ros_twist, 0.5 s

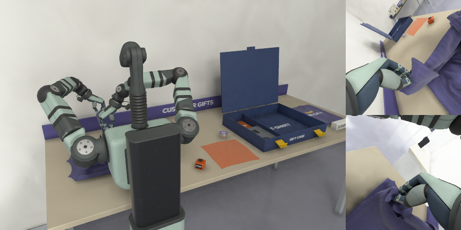R 333 81 246, 0 -1 -100, 0 100 -1, 2, tips 12 26 105, 18 40 105, 3 41 106, -10 39 103. L 547 78 245, -1 -4 -100, 0 100 -4, 2, tips 14 -30 105, 21 -45 105, 5 -45 105, -11 -41 103. Base. Camera -845 265 813, 84 -38 -40, -42 -91 -1

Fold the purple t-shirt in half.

right_twist: {linear: {x: 0.002, y: 0.096, z: -0.075}, angular: {x: -0.06, y: -0.01, z: 0.00}}
right_gripper: {position: 0.000}
right_thumb: {thumb_x: 0.000, thumb_y: 0.000, thumb_z: 0.000}
right_index: {index_x: 0.000, index_y: 0.000, index_z: 0.000}
right_middle: {middle_x: 0.000, middle_y: 0.000, middle_z: 0.000}
right_ring: {ring_x: 0.000, ring_y: 0.000, ring_z: 0.000}
left_twist: {linear: {x: 0.002, y: 0.099, z: -0.073}, angular: {x: -0.19, y: 0.01, z: 0.01}}
left_gripper: {position: 0.000}
left_thumb: {thumb_x: 0.000, thumb_y: 0.000, thumb_z: 0.000}
left_index: {index_x: 0.000, index_y: 0.000, index_z: 0.000}
left_middle: {middle_x: 0.000, middle_y: 0.000, middle_z: 0.000}
left_ring: {ring_x: 0.000, ring_y: 0.000, ring_z: 0.000}
cmd_vel: {linear: {x: 0.000, y: 0.000}, angular: {z: 0.000}}
